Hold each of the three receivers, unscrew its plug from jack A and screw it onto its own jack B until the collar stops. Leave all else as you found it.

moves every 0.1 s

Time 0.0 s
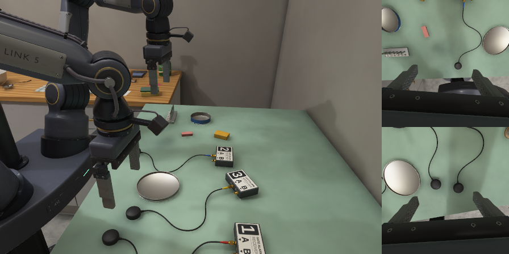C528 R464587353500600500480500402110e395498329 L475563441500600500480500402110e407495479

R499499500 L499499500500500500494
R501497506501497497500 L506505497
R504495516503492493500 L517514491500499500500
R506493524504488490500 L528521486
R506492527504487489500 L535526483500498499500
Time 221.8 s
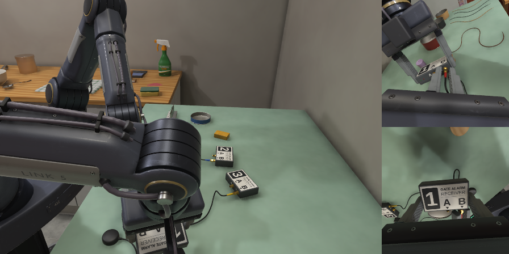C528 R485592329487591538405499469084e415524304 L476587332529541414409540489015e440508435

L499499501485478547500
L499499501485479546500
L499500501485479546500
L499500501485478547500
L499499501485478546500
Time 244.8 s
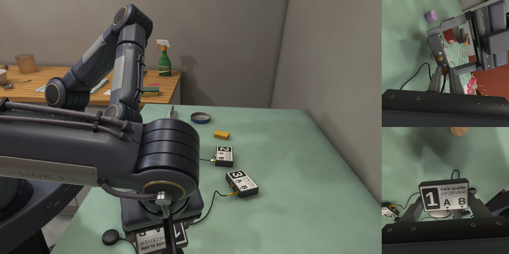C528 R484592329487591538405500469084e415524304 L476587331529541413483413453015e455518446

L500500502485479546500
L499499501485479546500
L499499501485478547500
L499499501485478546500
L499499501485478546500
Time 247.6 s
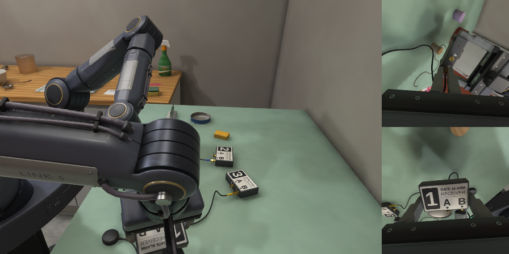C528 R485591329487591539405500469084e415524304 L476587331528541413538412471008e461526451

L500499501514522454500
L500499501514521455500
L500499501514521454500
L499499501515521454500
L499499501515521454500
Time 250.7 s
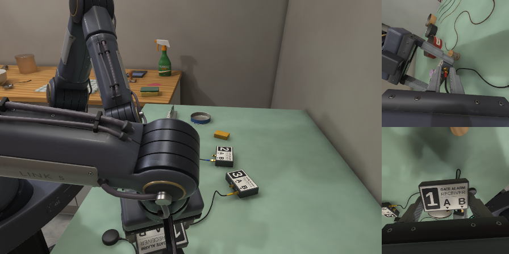C528 R485592329487591538405500469084e415524304 L476587331529541413448583522015e434506429

L498499502485478548500
L499499502484477548500
L498497505487481540500
L495492512491488527500
L493488520495492517500
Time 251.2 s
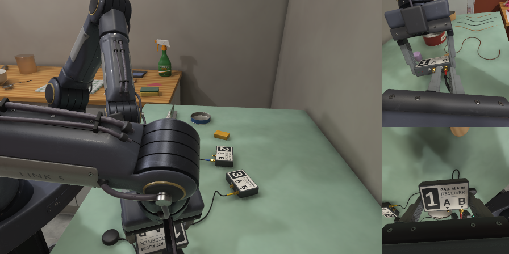C528 R485592329487591538405500469084e415524304 L475585335529541413405521478015e442508440

L492486523495493515500
R503499502499496499500 L491483527495494514500
R510501504497490497500 L490478533496495511500
R515503506496485496500 L489475535498497507500
R517504505496483495500 L489476530499499503500
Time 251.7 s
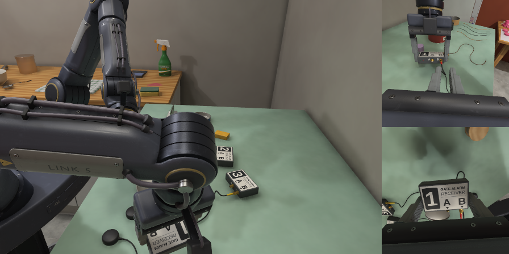C528 R488592331486593534410502457084e419526306 L470576349529541413405500469015e437503459

R519504505496482494500 L493482521
R519503505495482494500 L496491510
R519503505495482495500
R519504504495482495500
R519504505496482494500
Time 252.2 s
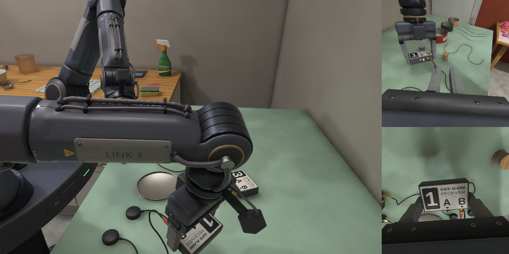C528 R500595333486597520432505426084e430532312 L469571354529541413405500469015e433501466

R519503505496483494500
R519503505495483494500
R519503505495482494500
R519503505496482494500
R519503505496483495500
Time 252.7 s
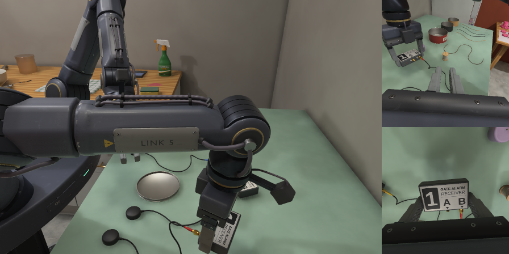C528 R511597336491599509461505408084e437536320 L469571354529541413405500469015e433501466

R519503505495482494500
R520504506495482494500e513512512
R521510506496483494500
R523520507496484495500
R520527505497488496500
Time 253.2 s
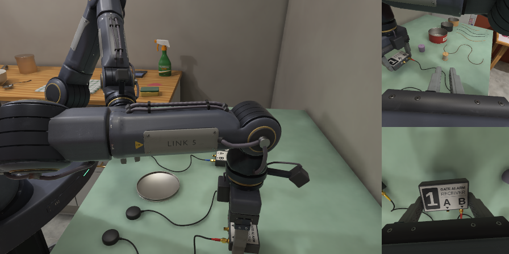C528 R523604339499600500491500400084e444543327 L469571354529541413405500469015e433501466

R513529504
R507524503499499499500
R504517502
R502509501
hold
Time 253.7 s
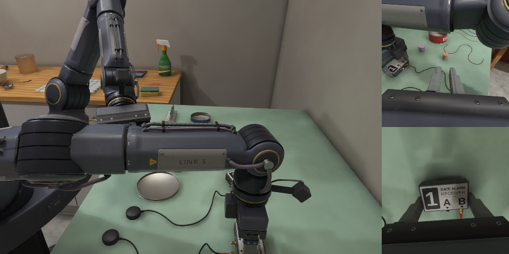C528 R526614340500600499494499400084e448550330 L469571354528541413405500469015e433501466

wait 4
R499500501 L499499499
hold
hold
hold
R499500501500500500520 L499499501500500500540
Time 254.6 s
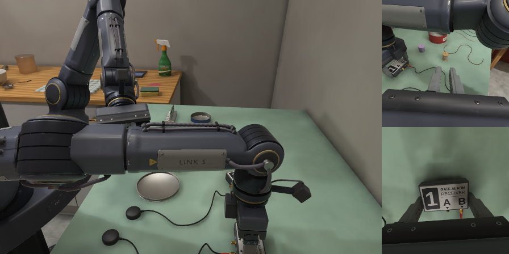C528 R526614340500600499494499400084e448550330 L469571354528541413405500469015e433501465

L499499501500500500540
L499499500500500500540
L499499500500500500540
L499499500500500500540
L498499500500500500540
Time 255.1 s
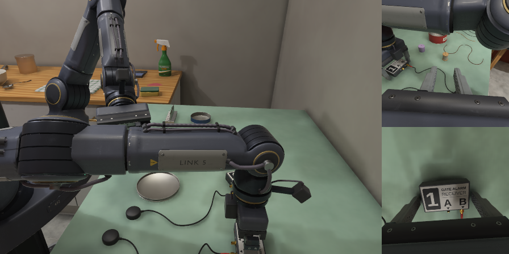C528 R526614340500600499494499400104e448550330 L469571354528541413405500469041e433501466

L498500500500500500540
L499500501500500500540
L499499501500500500540
L499499500
hold
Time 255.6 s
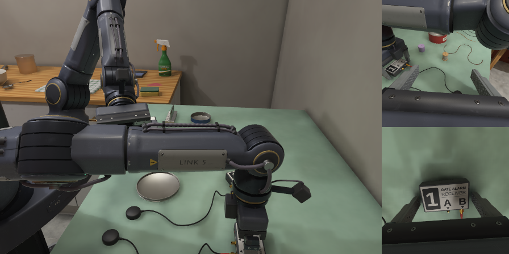C528 R526614340500600499494499400104e448550330 L469571354528541413405499469110e433501466

hold
R499491500
R499477500
R496462499
R492453498
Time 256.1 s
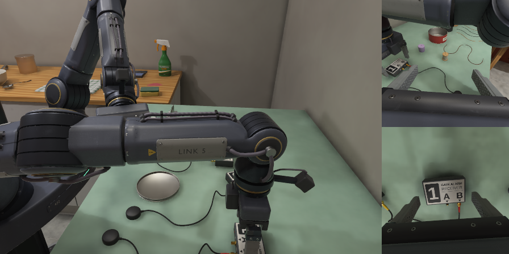C528 R526606340500600499494499400104e448546331 L469571354528541413405499469109e433501465

R484451494
R474456489
R470464485e474473476
R471469486
R479479491
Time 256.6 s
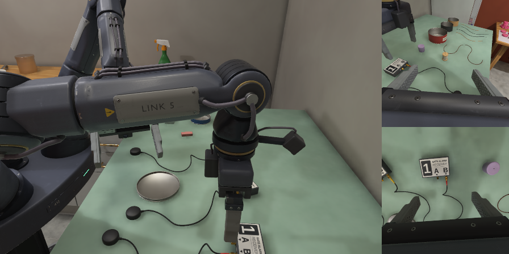C528 R514584334501600499494499400104e436531323 L469571354528541413405500469109e434501466

R490490497
hold
hold
hold
hold
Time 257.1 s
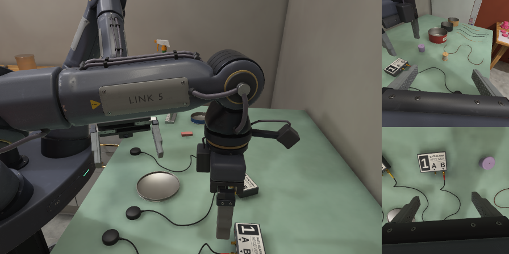C528 R512582333500600499494499400104e434529322 L469571354528541413405499469109e434501465

hold
R499499500
hold
hold
hold
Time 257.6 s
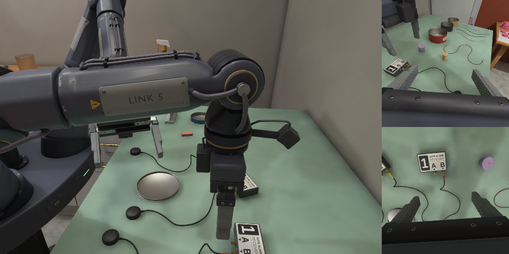C528 R512582333500600499494499400104e434529322 L469571354528541413405499469109e434501465

done
